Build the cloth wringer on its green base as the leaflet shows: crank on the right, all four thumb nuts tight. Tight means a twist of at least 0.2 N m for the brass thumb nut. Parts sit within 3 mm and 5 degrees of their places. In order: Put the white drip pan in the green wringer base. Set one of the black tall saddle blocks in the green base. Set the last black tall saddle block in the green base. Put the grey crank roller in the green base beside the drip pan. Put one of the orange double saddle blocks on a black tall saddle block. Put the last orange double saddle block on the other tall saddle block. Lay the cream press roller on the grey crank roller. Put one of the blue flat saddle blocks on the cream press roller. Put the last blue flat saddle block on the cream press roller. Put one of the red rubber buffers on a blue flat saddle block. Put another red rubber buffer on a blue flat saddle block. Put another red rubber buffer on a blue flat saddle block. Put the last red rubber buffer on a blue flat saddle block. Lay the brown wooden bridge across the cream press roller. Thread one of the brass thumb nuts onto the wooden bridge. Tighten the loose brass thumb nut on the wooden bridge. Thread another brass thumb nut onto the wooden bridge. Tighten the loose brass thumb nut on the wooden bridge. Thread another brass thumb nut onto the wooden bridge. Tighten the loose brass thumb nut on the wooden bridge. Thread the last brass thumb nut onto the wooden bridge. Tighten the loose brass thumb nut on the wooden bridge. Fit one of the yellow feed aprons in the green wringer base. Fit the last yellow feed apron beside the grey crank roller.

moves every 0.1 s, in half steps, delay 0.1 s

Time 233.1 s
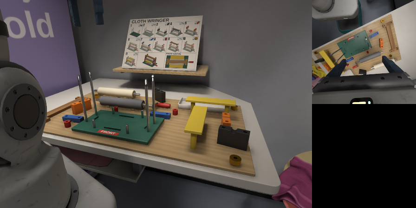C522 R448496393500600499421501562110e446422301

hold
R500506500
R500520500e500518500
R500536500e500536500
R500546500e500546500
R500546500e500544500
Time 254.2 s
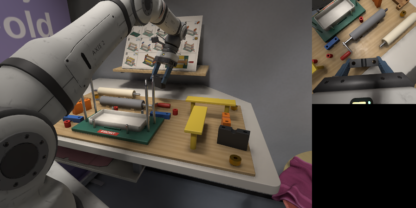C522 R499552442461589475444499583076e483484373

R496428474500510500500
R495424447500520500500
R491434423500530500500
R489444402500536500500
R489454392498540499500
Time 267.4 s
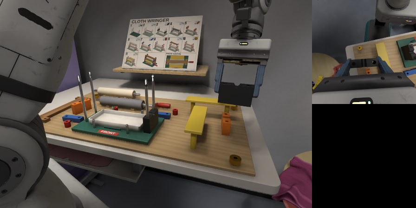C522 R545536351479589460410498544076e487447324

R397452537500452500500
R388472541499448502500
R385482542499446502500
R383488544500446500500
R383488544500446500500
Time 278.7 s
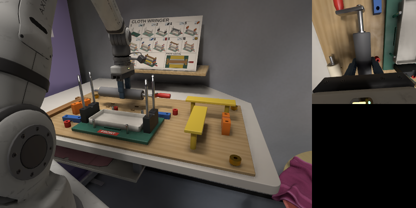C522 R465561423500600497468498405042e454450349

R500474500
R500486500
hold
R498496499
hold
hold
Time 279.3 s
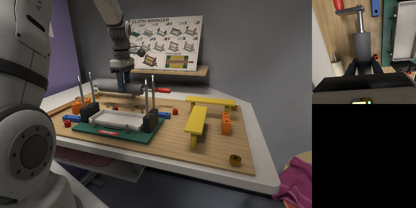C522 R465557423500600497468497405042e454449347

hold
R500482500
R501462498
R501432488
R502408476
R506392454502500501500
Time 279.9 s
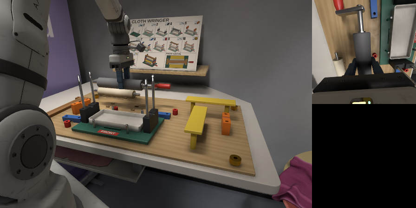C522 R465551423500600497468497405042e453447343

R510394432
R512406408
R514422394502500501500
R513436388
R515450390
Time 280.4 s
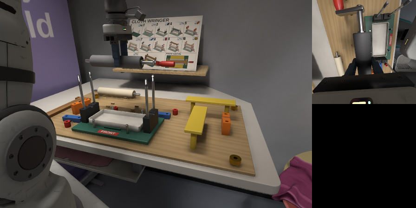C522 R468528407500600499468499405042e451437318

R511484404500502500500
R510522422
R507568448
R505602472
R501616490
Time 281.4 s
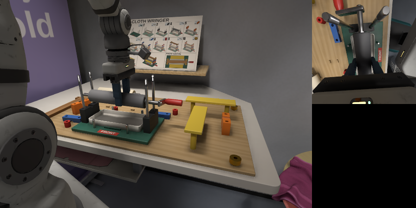C522 R471555380499600499467499406042e451436312

R500526500
R500516500
hold
hold
R500496500
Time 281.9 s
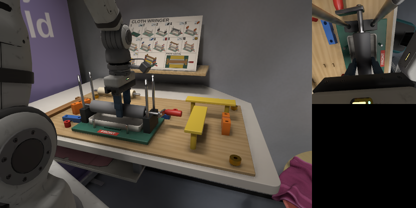C522 R471563380500600500467499405042e453437318

hold
hold
R500500500500500500514
R500500500500500500509
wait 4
R500492500
R500480500
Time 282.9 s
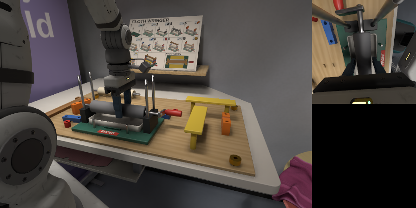C522 R471563380500600500467499406051e453437318

R501464498
R501448498
R500428500500500500539
R500412500
R495402503501500498500
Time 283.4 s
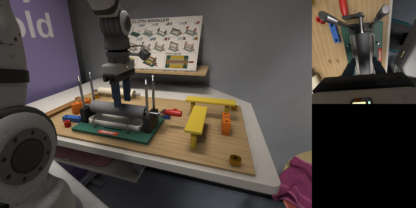C522 R471552380500600500467500406051e450435310

R488398507499502498500
R472412520496504493500
R453440535493508488500
R431468550492510483500
R415490562491512479500
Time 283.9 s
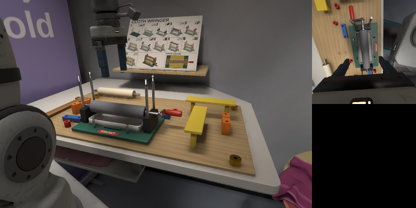C522 R466529384505600498464500407090e447434301

R407500569487514478500
R405504570487514478500
R405508568487514478500
R406514566487514478500
R411534563487512480500
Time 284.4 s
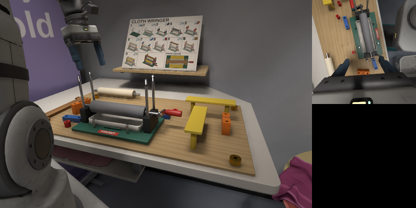C522 R442528401525596485453499412090e441438323

R421560556488510482500
R437580543491508487500
R459592530494506492500
R477590517497504495500
R490578508
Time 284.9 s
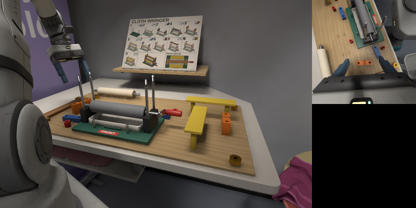C522 R423544414537589473445498416090e428452349

R496558501
R500538500
R500520500
R500508500
R500500500500500500500
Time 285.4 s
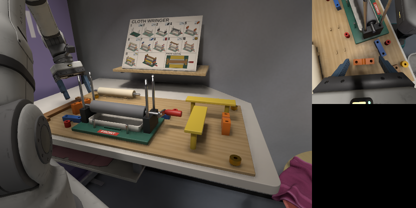C522 R422558415538589473444498417090e425457355

hold
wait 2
R502508501
R502518501
R502534501498502499500
R501544502
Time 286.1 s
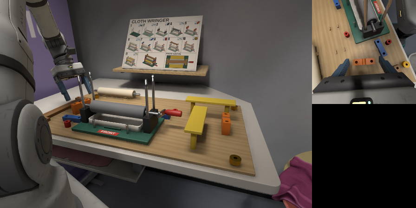C522 R422560415538589473444498417090e425458356

R501544502
R500536500
R501526498
R500516500
R500508500
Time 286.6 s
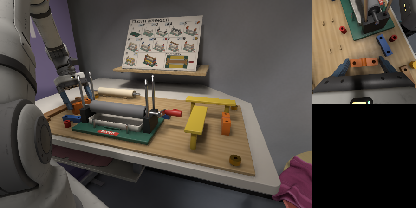C522 R422569415538588472444498417090e424462361

hold
hold
R500500500499500502475
hold
hold
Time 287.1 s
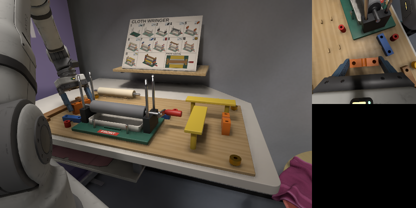C522 R422571415537588472444497417084e424463361

R500498500
hold
hold
R500498500
R500490500
R500478500
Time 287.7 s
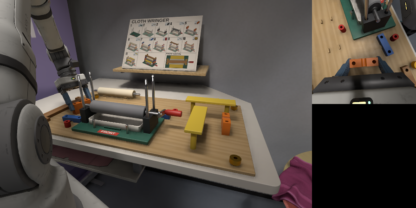C522 R422571416537588472444497417076e424463361

R500458500
R500444500
R500440500
R500448500
R500462500
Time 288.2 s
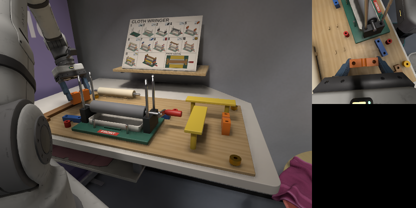C522 R422560416537589472444497417076e425458357

R501478498
R500490500
hold
hold
hold
R502484499
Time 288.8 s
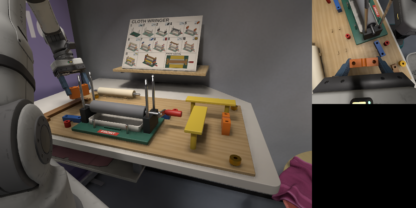C522 R422555416537588472444497417076e426457355

R503466497
R509438490500496500500
R516416477501492498500
R533404455501486498500
R546408434500482500500
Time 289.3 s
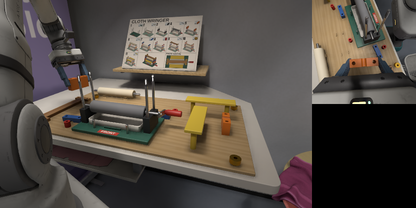C522 R424543414538588473446498416076e428452349

R555418426500480500500
R554426427500478500500
R545440438500480500500
R536454450500486500500
R525470467498490499500
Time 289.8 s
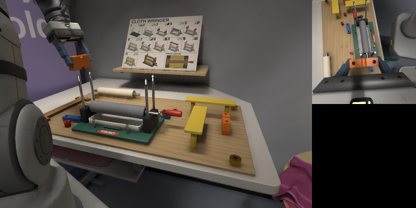C522 R437522396542589481462498408076e438439323

R515482481
R506490491
R503496497
hold
hold
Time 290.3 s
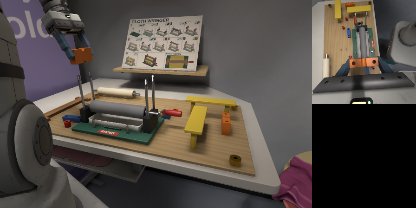C522 R441518391543589482466497406076e440437316

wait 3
R500512500501498498500
R498526499
R498536501
R499536502
R500534500
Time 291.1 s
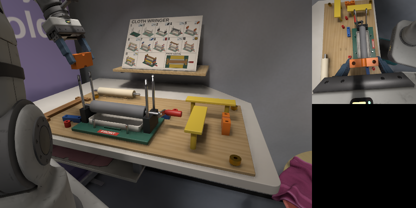C522 R441522391544588483467498406076e439437318

R501528498
R500526500
R500526500
R500524500
R500518500
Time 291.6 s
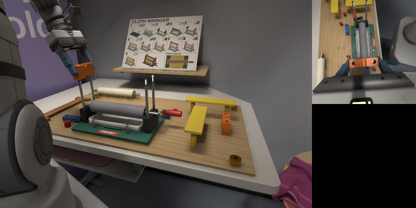C522 R441531391543588483467498406076e438438321

R500510500
hold
hold
hold
hold
R500510500
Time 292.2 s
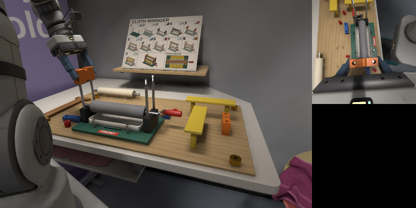C522 R441533391543588483467498406076e438438322

R500526500
R500544500
R500556500
R500564500
R498562499
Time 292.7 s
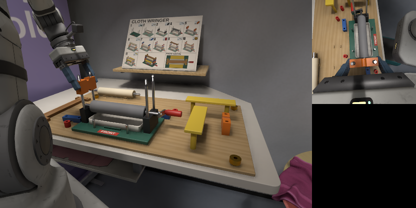C522 R441543391544588483467498406076e437439326

R498552499
R500540500500500500514
R500526500500500500509
R500516500
R500506500
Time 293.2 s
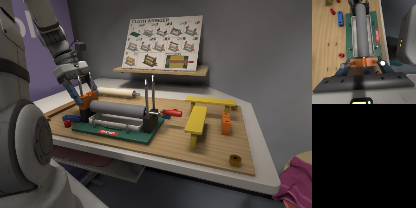C522 R441555391544588482467498406084e435442333

hold
hold
R500500500
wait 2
R500486500
R500468500
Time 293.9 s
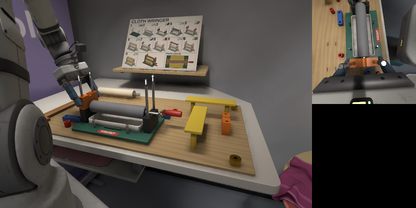C522 R441555391544588483467498406085e435442333

R500448500
R501434498
R505420497500502500500
R514418495501506502500
R539440492501514504500
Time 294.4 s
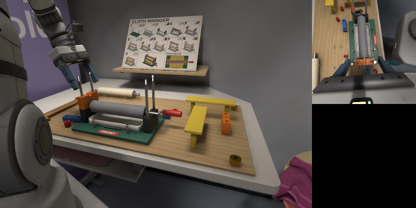C522 R441539391543589483466498406085e437439325

R566464486502526507460
R592482481506538510460
R611486478507544512460
R620488476509548513460
R624490479510550511468
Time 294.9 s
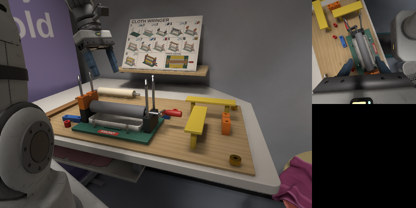C522 R460531387531592477444498418068e445437317

R624490477510550509500
R626490477512550509500
R625488479513550507500
R625488479513550506500
R625490481515550504500
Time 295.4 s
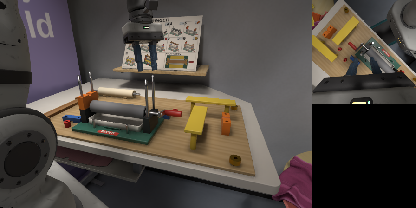C522 R495528381508597477411497455036e454436315

R627490482516550502500
R629488482514548502500
R629490482514548502500
R629500482515550500500
R624516483515548498500
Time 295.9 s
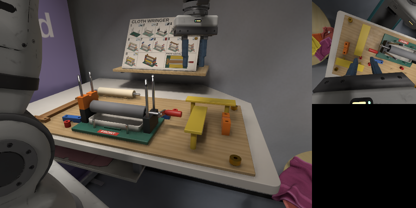C522 R528525376497599490400497498036e466439317

R609548487514542495500
R587580490511534497500
R557604494507522498500
R532612496503512497500
R513600499
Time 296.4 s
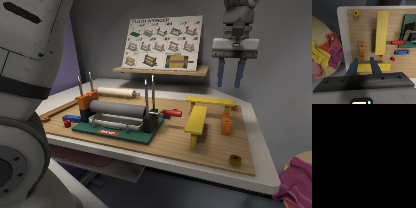C522 R551543373497600500404497528036e483445322

R502582501
R499556502
R499534502
hold
hold
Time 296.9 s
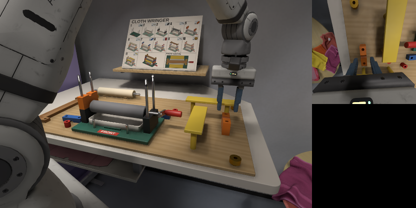C522 R552559373498600500404498529036e489450326

R500500500
hold
R500500500
hold
hold
R500508500
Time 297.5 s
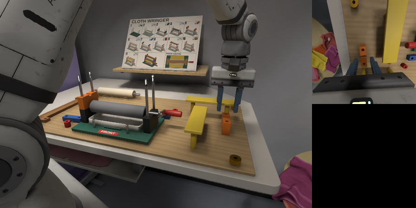C522 R552559373498600500404498529036e489450326

R502520499499500502500
R502532499
R502536501
R500530500
R500518500
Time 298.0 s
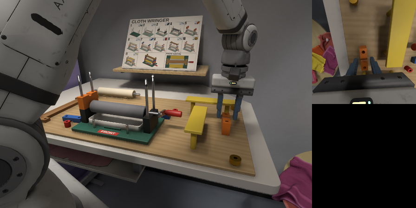C522 R552566373497600500404498529036e492452328

R501508498
hold
R500500500
R500500500500500500475
hold
hold
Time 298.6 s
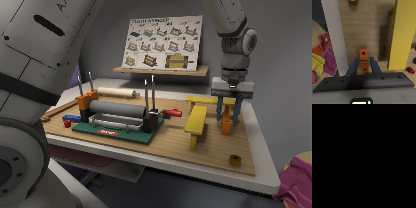C522 R552568373498600500404498529033e493453329

hold
hold
hold
R500494500
R500486500
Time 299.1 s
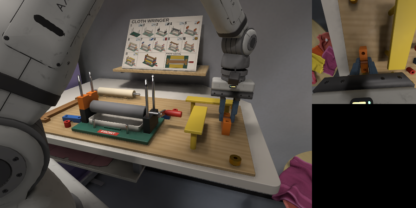C522 R552568373498600500404498529022e493453329

R500468500
R500450500
R500440500
R498442499
R498456499
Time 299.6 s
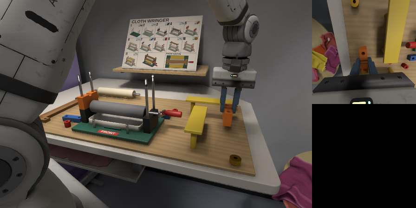C522 R552559373498600500404498529022e490450326

R500470500
R502484501
hold
R500498500
hold
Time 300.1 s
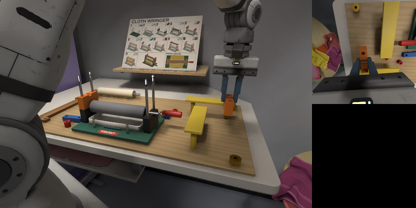C522 R552552373498600500404498529022e487448325

hold
R490492499
R475484500
R452470500
R434458499498502499500
R415446500
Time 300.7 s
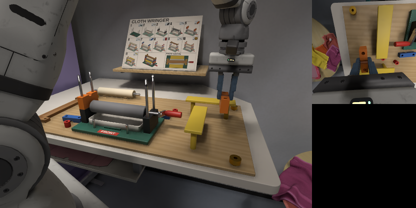C522 R547548373498600500404498529022e483445323

R403440499500502500500
R399436500500502500500
R397434500500502500500
R397436500500502500500
R399436500500502500500
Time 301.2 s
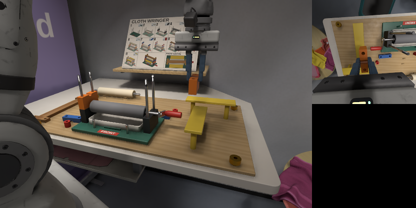C522 R526535373499600499405500531022e463437312

R405438500500502500500
R411444499
R426454499499502502500
R442464501
R462476502
